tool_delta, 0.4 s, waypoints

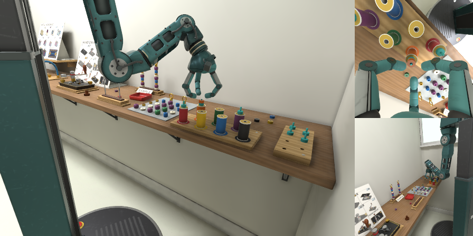R 86 182 684, 0 100 0, -90 1 44, 35, tips 0 -27 136, 22 13 136, -22 13 136. Base. Camera 278, 1 36 93, 100 -3 0

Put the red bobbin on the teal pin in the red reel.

R445636493498502447502t500500501i500501500m499501500 B500500500
